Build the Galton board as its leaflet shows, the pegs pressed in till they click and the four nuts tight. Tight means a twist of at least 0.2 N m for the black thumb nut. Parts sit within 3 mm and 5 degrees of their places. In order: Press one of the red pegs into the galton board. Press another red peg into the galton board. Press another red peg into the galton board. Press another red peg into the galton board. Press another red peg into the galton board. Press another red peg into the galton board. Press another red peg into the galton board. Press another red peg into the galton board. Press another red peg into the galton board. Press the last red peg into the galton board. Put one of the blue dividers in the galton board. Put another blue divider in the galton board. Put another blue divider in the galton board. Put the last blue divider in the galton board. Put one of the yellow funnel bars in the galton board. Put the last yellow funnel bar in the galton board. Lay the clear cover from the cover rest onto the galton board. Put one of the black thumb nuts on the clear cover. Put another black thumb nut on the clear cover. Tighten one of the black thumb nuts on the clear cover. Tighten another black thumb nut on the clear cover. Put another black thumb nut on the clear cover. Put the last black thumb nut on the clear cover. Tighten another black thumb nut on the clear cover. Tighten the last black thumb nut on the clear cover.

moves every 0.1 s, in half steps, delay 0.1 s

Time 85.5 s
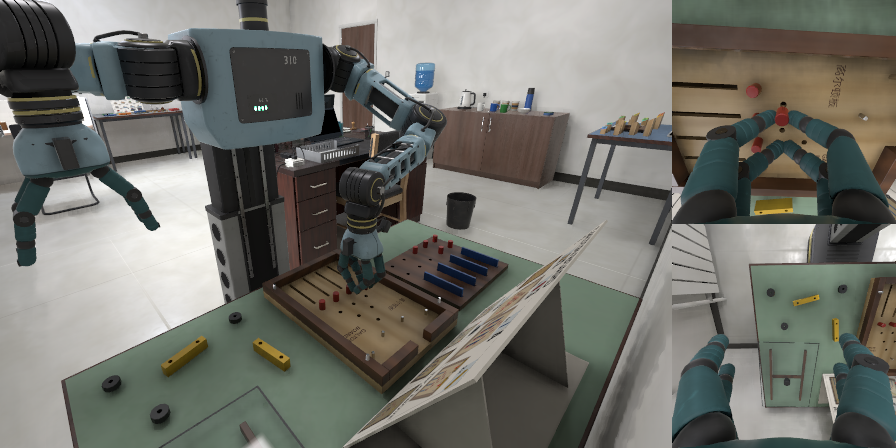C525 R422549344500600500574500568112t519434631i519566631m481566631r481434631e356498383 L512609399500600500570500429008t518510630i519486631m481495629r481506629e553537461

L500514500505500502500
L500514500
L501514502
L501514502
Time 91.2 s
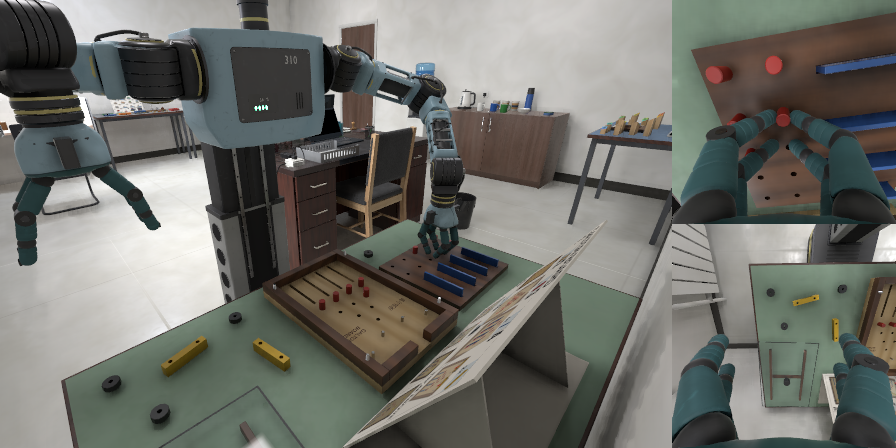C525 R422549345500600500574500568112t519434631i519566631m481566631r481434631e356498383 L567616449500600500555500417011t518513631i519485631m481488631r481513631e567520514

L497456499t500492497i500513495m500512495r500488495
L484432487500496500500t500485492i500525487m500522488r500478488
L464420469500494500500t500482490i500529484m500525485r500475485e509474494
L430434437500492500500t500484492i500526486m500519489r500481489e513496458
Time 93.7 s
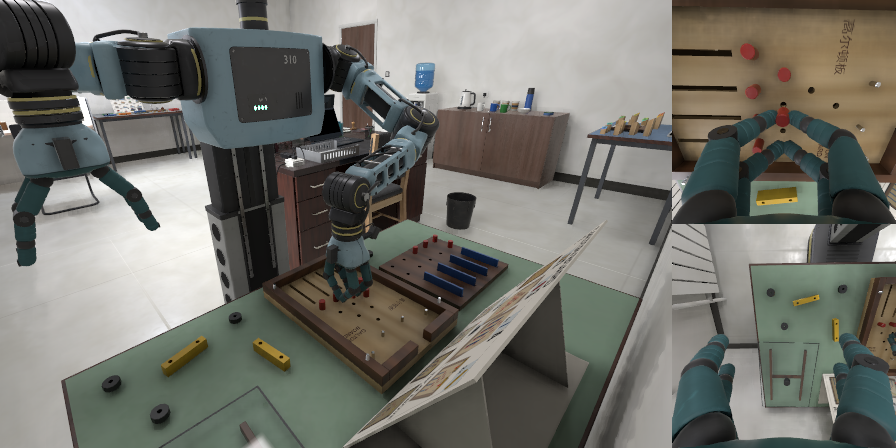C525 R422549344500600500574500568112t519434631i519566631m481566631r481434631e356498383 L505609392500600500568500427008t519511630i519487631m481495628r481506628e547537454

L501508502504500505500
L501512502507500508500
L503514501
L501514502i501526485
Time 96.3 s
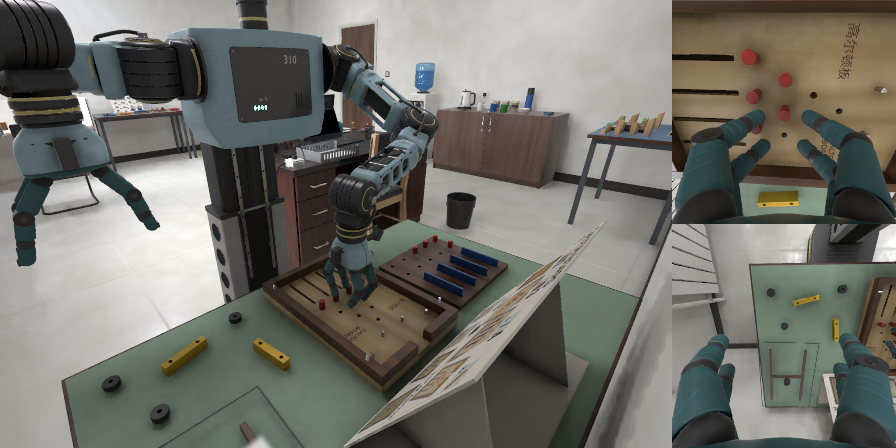C525 R422549344500600500574500568112t519434631i519566631m481566631r481434631e356498383 L507608395497600503568504427036t519526631i519474631m481475631r481524631e550537457

L593478616499500498500
L604492633499500498500e582468635
L610498641499498498500r500501500e572462648
L609500644499498498500e558456656
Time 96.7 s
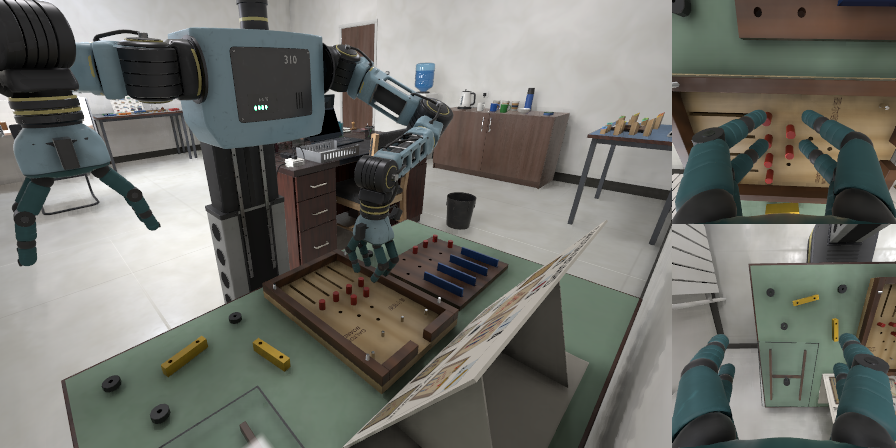C525 R422549345500600500574500568112t519434631i519566631m481566631r481434631e356498383 L523605414498600501568502427036t519526631i519474631m481474631r481525631e563532477

L609500644499498498500e542450660
L607500640499500496500
L603502635
L591504621
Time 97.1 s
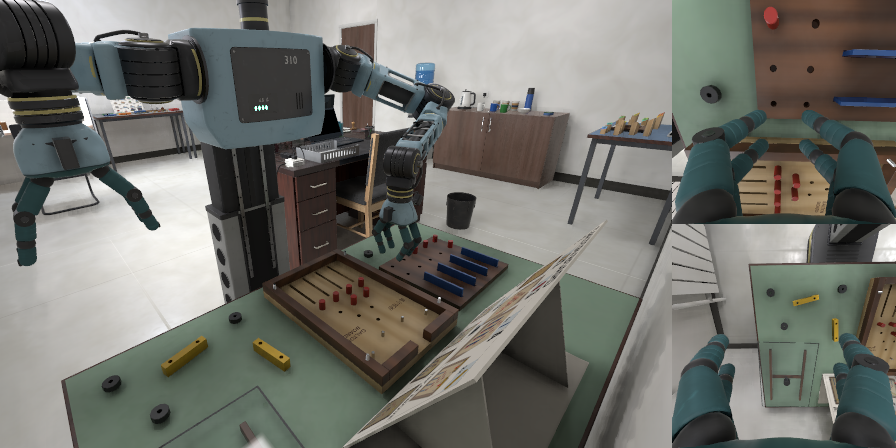C525 R422549344500600500574500568112t519434631i519566631m481566631r481434631e356498383 L540605436499600500569500428036t519526631i519474631m481474631r481526631e568524502

L577510601499500498500
L551520570
L530530542
L514526518
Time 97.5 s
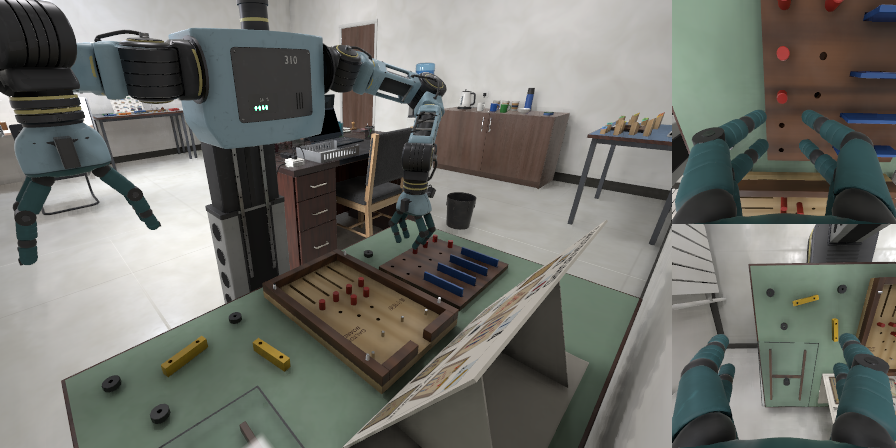C525 R422549345500600500574500568112t519434631i519566631m481566631r481434631e356498383 L549608448500600499569500428036t519526631i519474631m481474631r481526631e567519515

L505516507
hold
hold
hold
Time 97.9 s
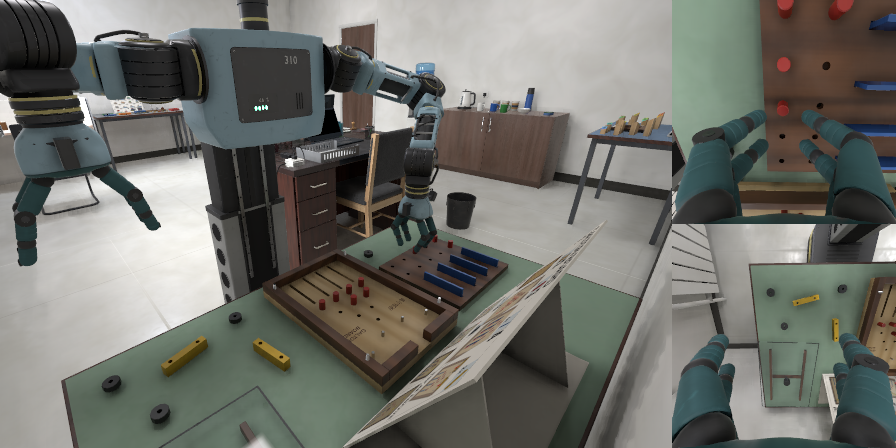C525 R422549344500600500574500568112t519434631i519566631m481566631r481434631e356498383 L550610449500600499569500427036t519526631i519474631m481474631r481526631e567520515

hold
L499514503t500495500i500504500m500504500r500496500
L498528501
L498536501t500495500i500504500m500504500r500496500
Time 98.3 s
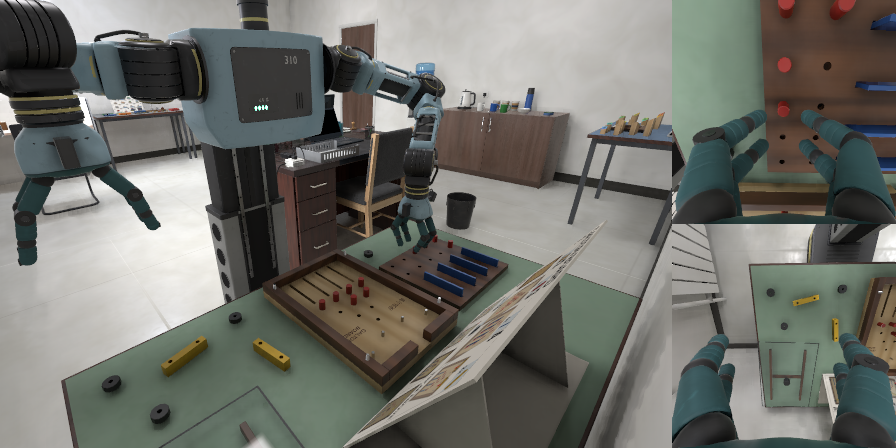C525 R422549345500600500574500568112t519434631i519566631m481566631r481434631e356498383 L550612449500600500569500428030t519523631i519476631m481477631r481524631e566520515

L500534500t500495500i500504500m500504500r500496500
Lt500495500i500504500m500504500r500496500
L499512503t500495500i500504500m500504500r500496500
Lt500495500i500504500m500504500r500496500
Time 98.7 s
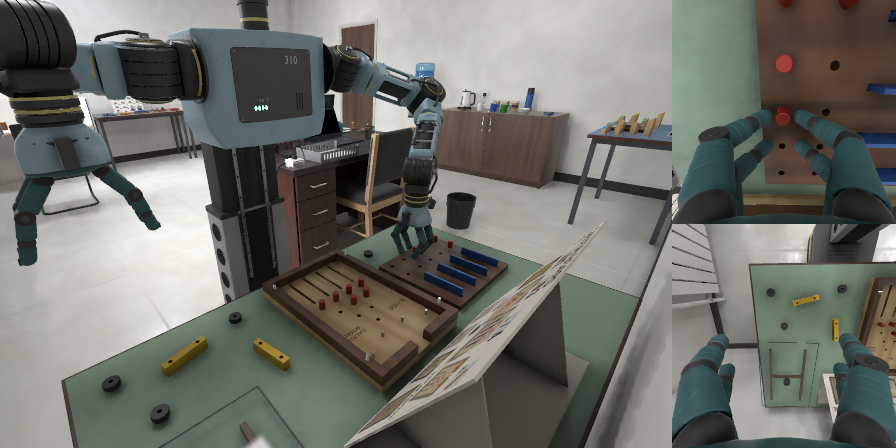C525 R422549344500600500574500568112t519434631i519566631m481566631r481434631e356498383 L550616449500600500569500428020t519517631i519481631m481481631r481519631e566522513

Lt500495500i500504500m500504500r500496500
Lt500495500i500504500m500504500r500496500
Lt500496500i500504500m500504500r500496500
Lt499500500i500504500m500504500r500496500
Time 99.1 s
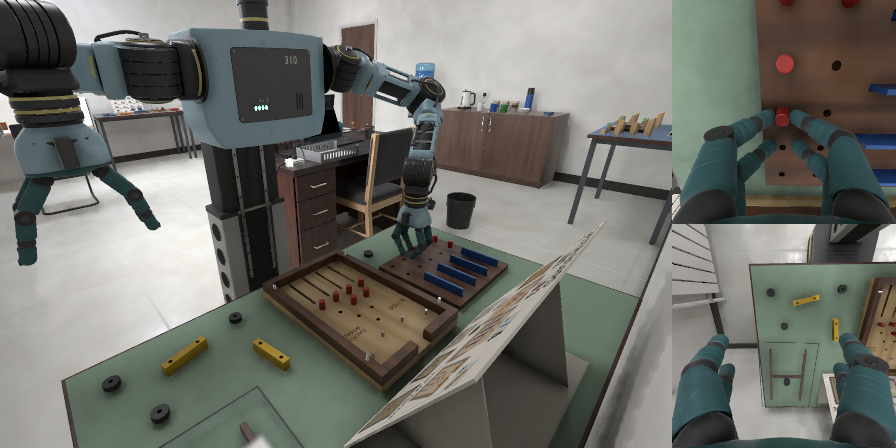C525 R422549345500600500574500568112t519434631i519566631m481566631r481434631e356498383 L550616449500600499569500428012t519512631i519484631m481485631r481515631e566522513

L499496503t500501500i500499500m500504500r500496500
L499478503m500504500r500496500
L497456499t500494498i500507498m500505498r500495498
L488432485t500486494i500520492m500517492r500484492
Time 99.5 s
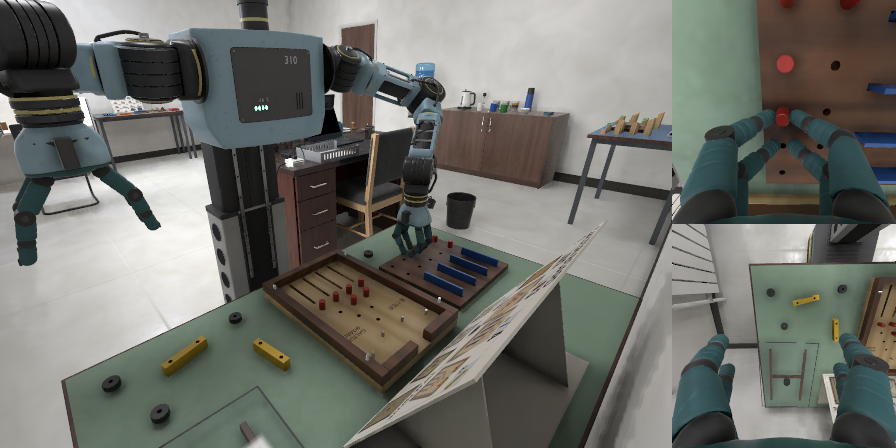C525 R422549344500600500574500568112t519434631i519566631m481566631r481434631e356498383 L550613449500600499569499428012t519512631i519484631m481490631r481510630e566521514

L469420465t500479490i500530484m500526485r500475485
L442434430t500481490i500528485m500521487r500479487
L415460400t500483492i500526487m500518490r500482490e514528389
L397482377t500484493i500525488m500516491r500484491e504548354
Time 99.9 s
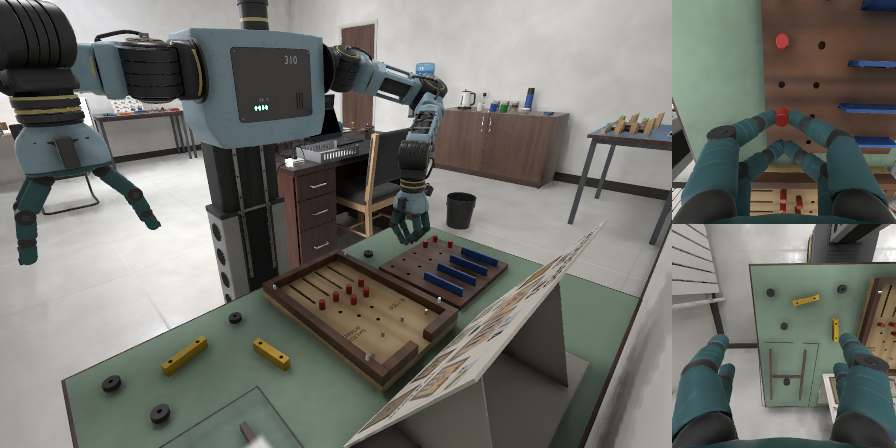C525 R422549345500600500574500568112t519434631i519566631m481566631r481434631e356498383 L543603440500600499569499428008t518510630i519486631m481495628r481506628e568522508

L387494368t500485493i500524488m500515491r500485492e491550336
L384496365t500486494i500523489m500514492e473550334
L382496366m500513493r500486493e454546335
L382496366t500487494i500522490r500487493
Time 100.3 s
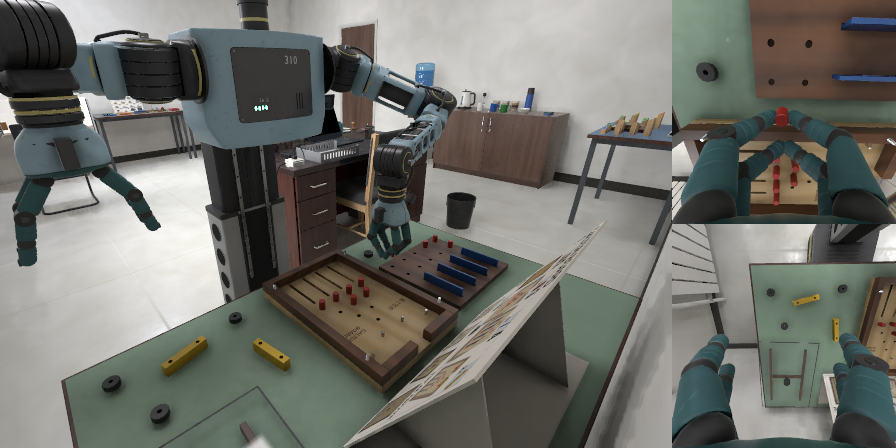C525 R422549344500600500574500568112t519434631i519566631m481566631r481434631e356498383 L526603419500600500569500427008t518510631i519486631m481495628r481506628e565530482

L382498366i500521490m500512493
L385498367r500488494
L392500373t500488495i500520491m500511494
L405508391
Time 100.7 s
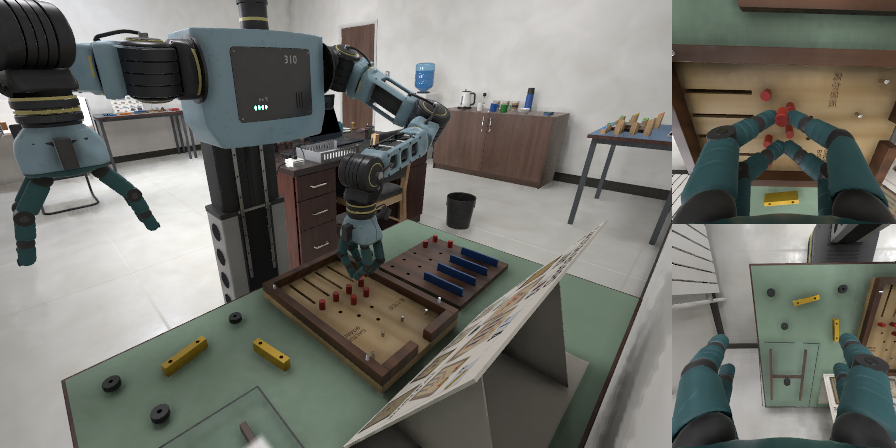C525 R422549344500600500574500568112t519434631i519566631m481566631r481434631e356498383 L508603397500600501569500427008t518510631i519486631m481495628r481506628e552534458

L423518414
L450530445
L474536472
L492530490r500489494
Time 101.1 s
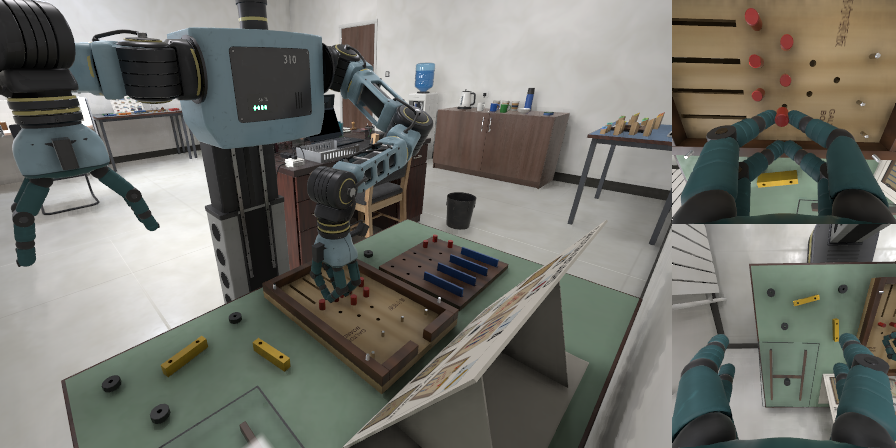C525 R422549344500600500574500568112t519434631i519566631m481566631r481434631e356498383 L497606386500600501569500427008t518510631i519486631m481495628r481506628e540536448

L500520500
hold
hold
hold
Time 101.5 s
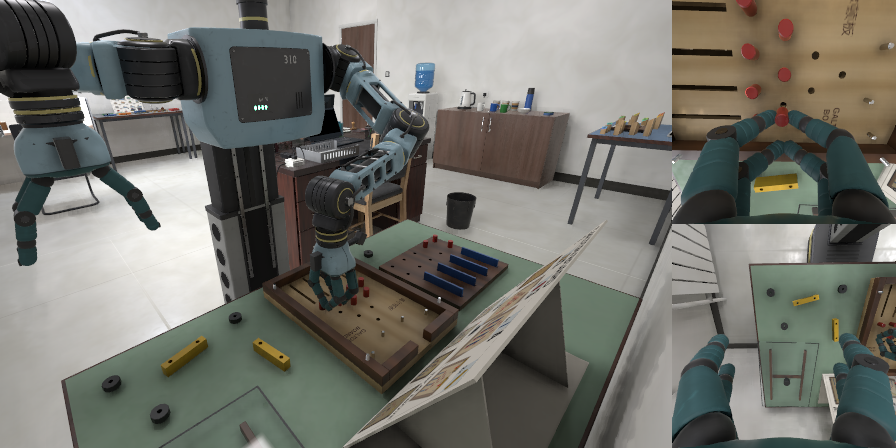C525 R422549344500600500574500568112t519434631i519566631m481566631r481434631e356498383 L497609385500600500569500427008t518510631i519486631m481495628r481506628e540537448

hold
hold
L503504501503500501500
L503508501505500502500
L502512499506500504500
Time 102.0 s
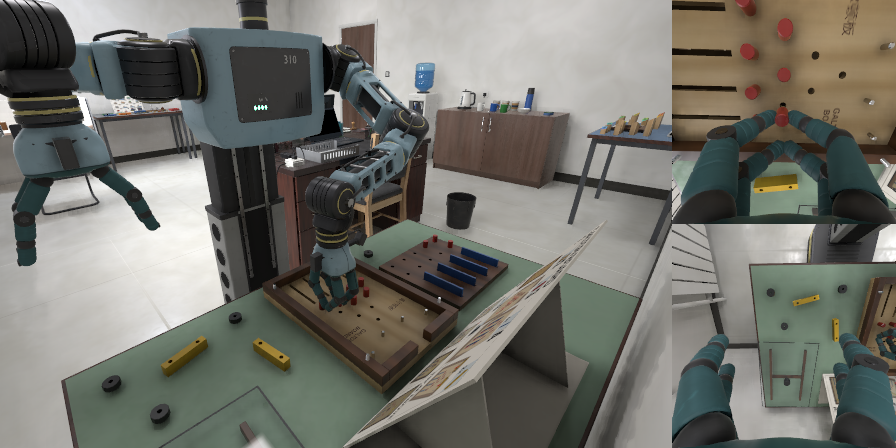C525 R422549344500600500574500568112t519434631i519566631m481566631r481434631e356498383 L498610385500600501569501427008t518510631i519486631m481495628r481506628e539538447

L502514499505500502500
L501514502
L501514502
L499514503
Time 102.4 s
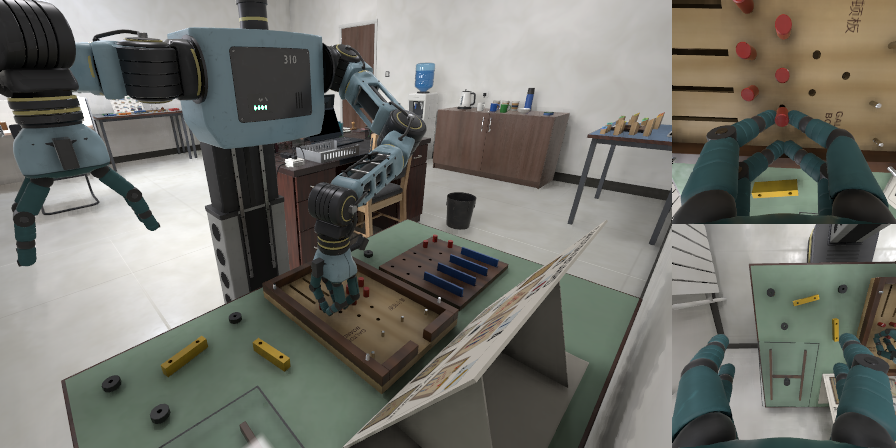C525 R422549344500600500574500568112t519434631i519566631m481566631r481434631e356498383 L498612385499600503569503427008t518510631i519486631m481495628r481506628e538538447

L499514503
L499514503
L501514502
L501516502
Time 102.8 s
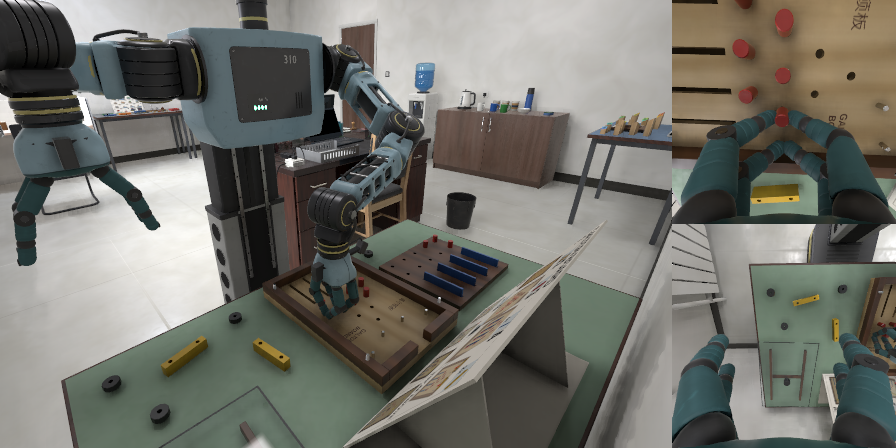C525 R422549344500600500574500568112t519434631i519566631m481566631r481434631e356498383 L497614385499600503569503427008t518510631i519486631m481495628r481506628e537539447

L501518504
L501518504
hold
hold
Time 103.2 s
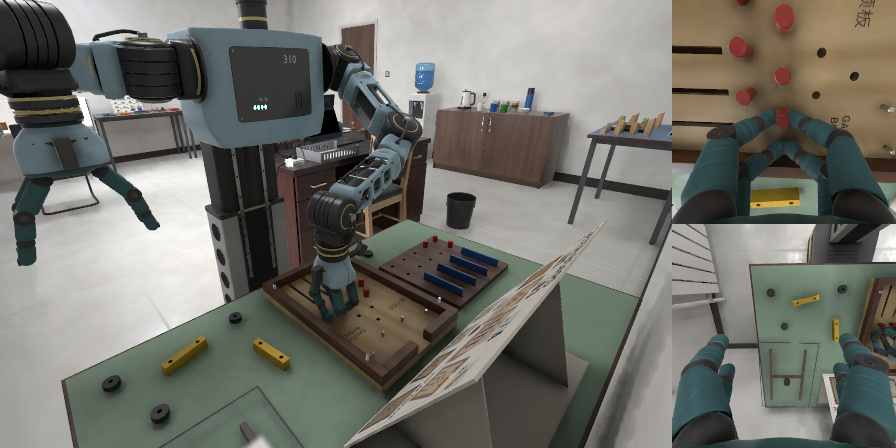C525 R422549344500600500574500568112t519434631i519566631m481566631r481434631e356498383 L497615385499600503569503427008t518510631i519486630m481495628r481506628e536540447

hold
L501506502t500493497i500512496m500507497r500493497
L501504502t500499500i500501500m500501500r500499500
L501502502t500502500i500498500m500498500r500502500
L501498502t500504500i500496500m500496500r500504500
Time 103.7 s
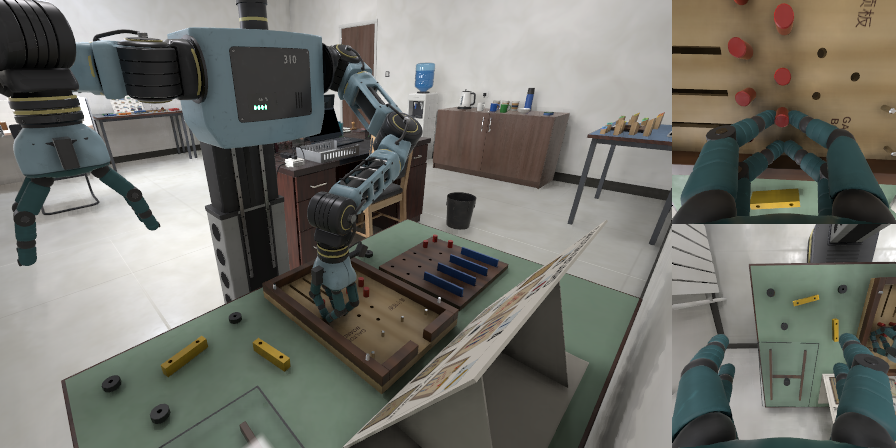C525 R422549344500600500574500568112t519434631i519566631m481566631r481434631e356498383 L498616385499600503569503427011t518511631i519484631m481494629r481507629e536540447

L501494504t500511500i500491500m500489501r500510501
L501488504t500517500i500485500m500484502r500515502
L501474504t500513500i500490500m500485502r500514502
L505458507t500506500i500497500m500489501r500511501
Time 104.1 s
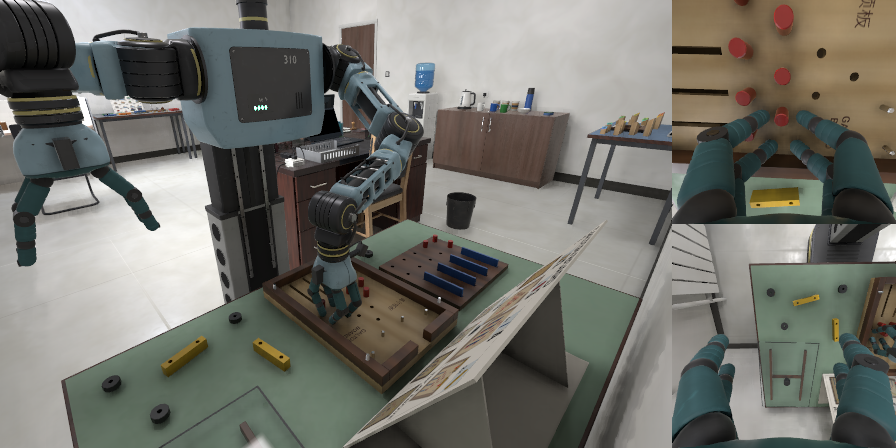C525 R422549344500600500574500568112t519434631i519566631m481566631r481434631e356498383 L498614385499600503569503427037t518526631i519473631m481480630r481519630e537539447

L523446521500496500500r500506501
L547444542500494500500i500502500
L577458569500492500500e585478563
L601474591500490500500r500501500
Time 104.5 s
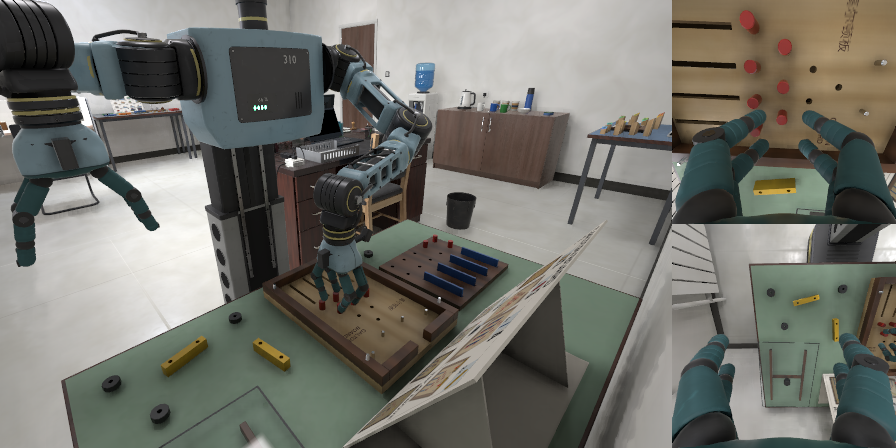C525 R422549344500600500574500568112t519434631i519566631m481566631r481434631e356498383 L503606390499600502571502429037t518526631i519474631m481475631r481525631e545537452

L617490606500490500500m500499500
L624496612500488500500
L627500615499488498500
L626500616499488498500
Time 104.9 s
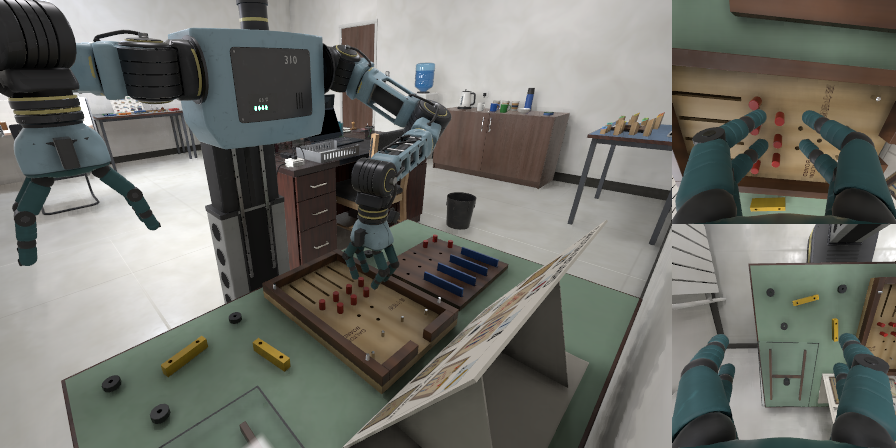C525 R422549344500600500574500568112t519434631i519566631m481566631r481434631e356498383 L522605406499600501575502434037t518526631i519474631m481474631r481526631e560533471

L626500618502488499500
L626500618502488499500
L628500617502488499500
L628502617500488500500
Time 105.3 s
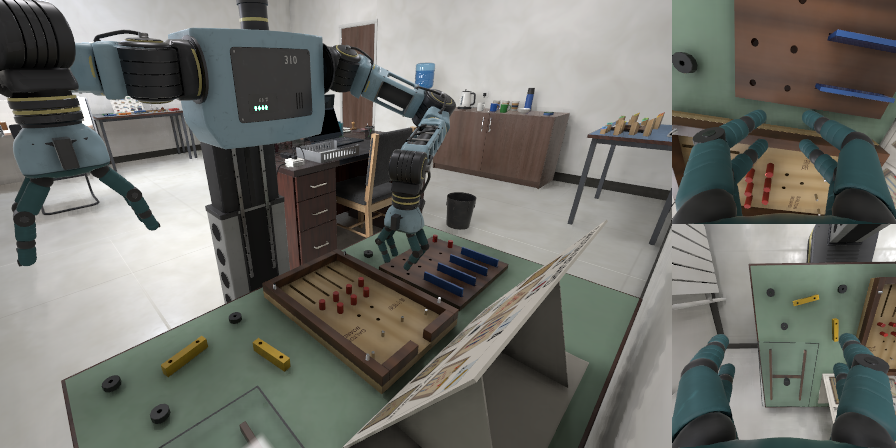C525 R422549344500600500574500568112t519434631i519566631m481566631r481434631e356498383 L542605424499600501579501439037t518526631i519474631m481474631r481526631e567528493

L627500615499488498500
L626500616499490498500
L622498611499490498500
L616500607499490498500
